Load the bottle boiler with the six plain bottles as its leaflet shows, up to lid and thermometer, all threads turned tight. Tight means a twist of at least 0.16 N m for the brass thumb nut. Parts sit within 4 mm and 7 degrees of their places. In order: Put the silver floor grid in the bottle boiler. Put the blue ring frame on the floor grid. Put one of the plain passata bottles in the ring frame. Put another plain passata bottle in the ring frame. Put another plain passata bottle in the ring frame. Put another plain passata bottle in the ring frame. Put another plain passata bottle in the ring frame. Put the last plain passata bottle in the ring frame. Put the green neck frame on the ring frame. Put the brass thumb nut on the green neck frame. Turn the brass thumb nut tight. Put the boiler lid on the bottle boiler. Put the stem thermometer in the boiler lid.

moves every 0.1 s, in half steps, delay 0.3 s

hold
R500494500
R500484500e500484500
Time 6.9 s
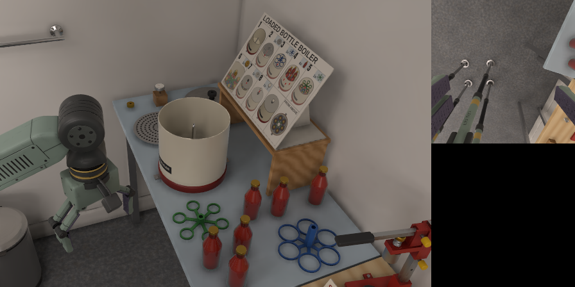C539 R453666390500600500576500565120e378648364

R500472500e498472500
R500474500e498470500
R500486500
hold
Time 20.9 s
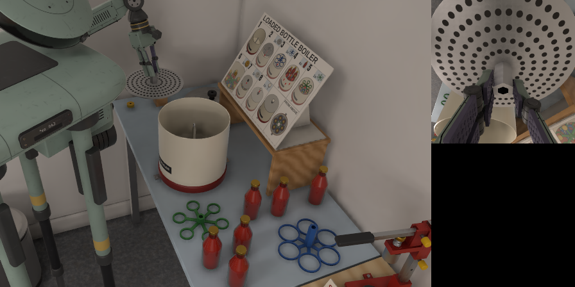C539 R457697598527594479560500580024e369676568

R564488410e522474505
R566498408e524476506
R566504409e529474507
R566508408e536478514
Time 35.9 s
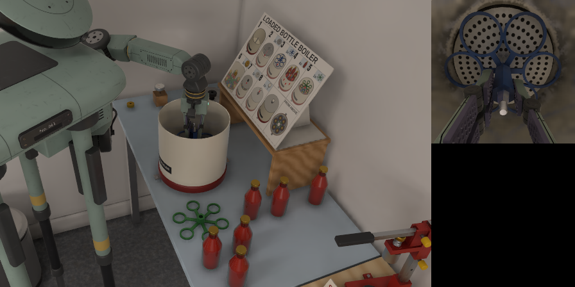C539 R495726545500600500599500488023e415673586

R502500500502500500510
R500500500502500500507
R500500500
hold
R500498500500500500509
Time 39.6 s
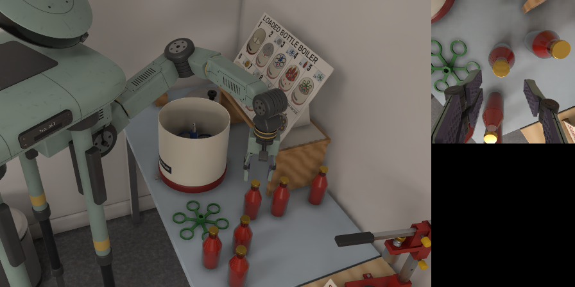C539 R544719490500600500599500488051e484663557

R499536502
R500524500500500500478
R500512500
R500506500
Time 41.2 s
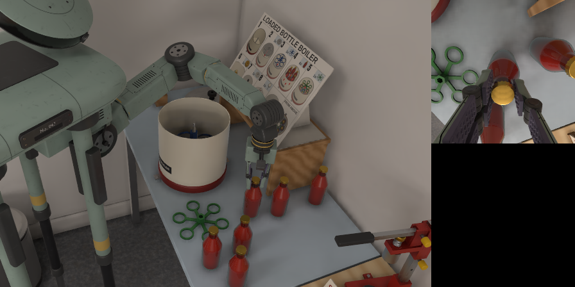C539 R543727493499600500600500490026e484668560

R479398542500476500500e468478514
R479400546502474500500e470484513
R478402551500474500500
R478402551500472500500
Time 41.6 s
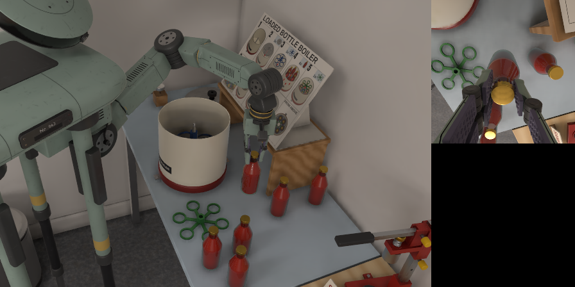C539 R540706500500600500600500505025e476659562

R474404552500470500500
R470406555502470500500
R463414561502470500500
R459426566500470500500
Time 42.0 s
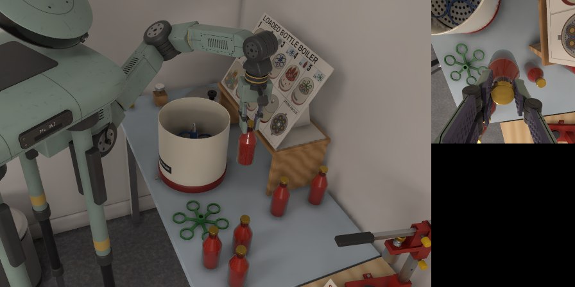C539 R535686511500600500597500524025e469653564

R448450575500470500500
R440474583500472500500
R436498582500476500500
R442514574500478502500
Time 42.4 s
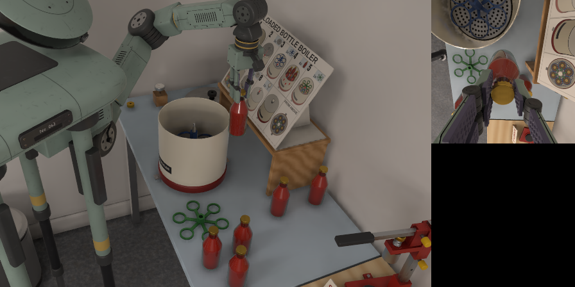C539 R527669524500600500589500545025e458645565

R456522556500484502500
R476520535500492502500
R489510515500496500500
hold
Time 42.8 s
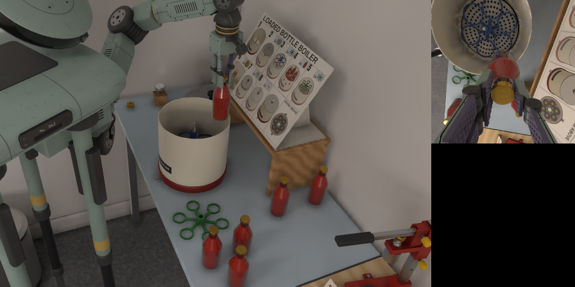C539 R514669540500600500580500560025e441647572

R500498500
hold
R500500500
R500510500
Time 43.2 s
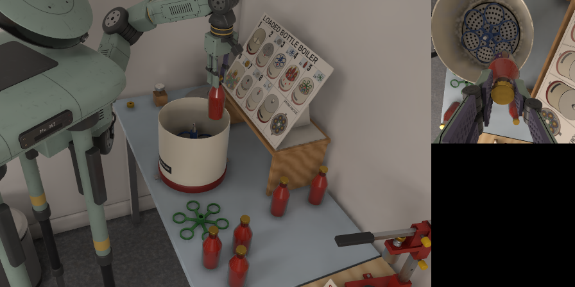C539 R512671543500600500578500562025e436649575

R500526500
R500548500
R500566500502500501500
R500582500
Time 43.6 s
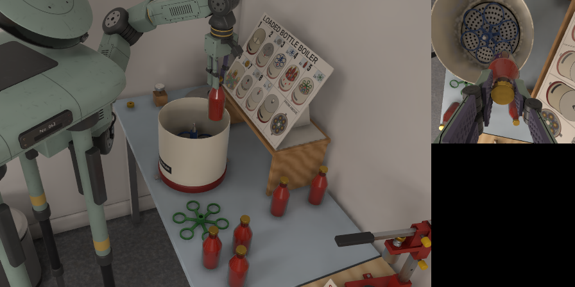C539 R512673543500600500578500562025e436649575

R500590498
R500592500
R500586500
R500568500
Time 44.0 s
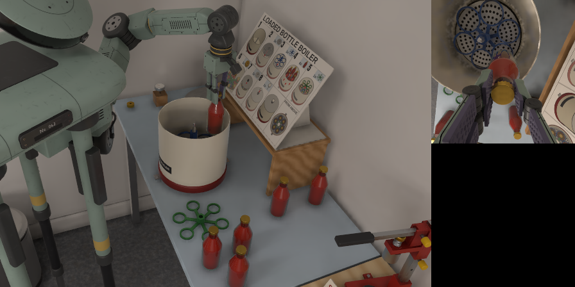C539 R512689543500600501578499562025e435655578

R498548500
R498538500
R500538500
R500544498
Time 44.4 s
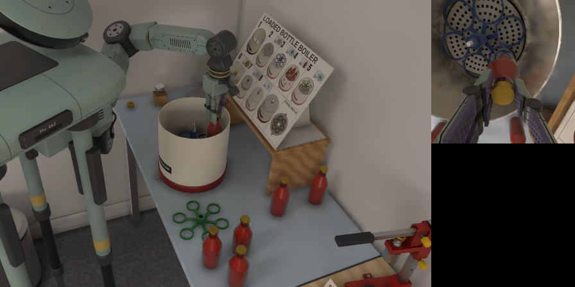C539 R513706543500600501578500562025e434664582

R500546500
R500538500
R500522500
R500508498
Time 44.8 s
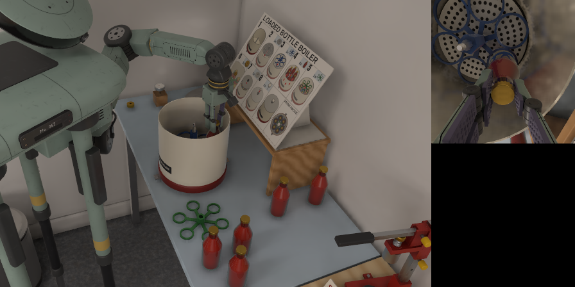C539 R512714543500600501578500562025e433668584

hold
R500498500
hold
R500500500500500500510
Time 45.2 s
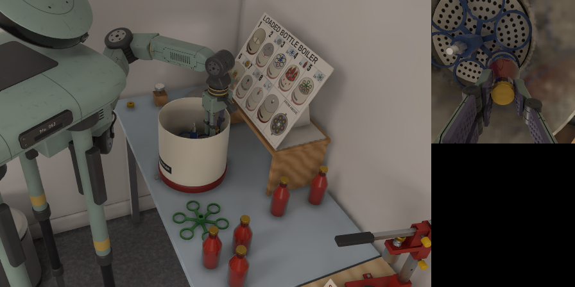C539 R512720543500600501578500562025e433670585

R500500500500500500507
hold
hold
R500498500500500500503
R500486500
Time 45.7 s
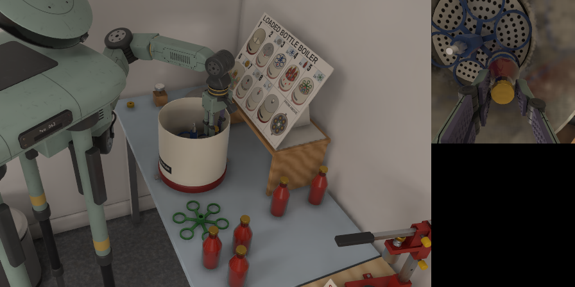C539 R512720543500600501578500562033e433671585

R500470500
R498446500
R500428498
R508428490500498500500
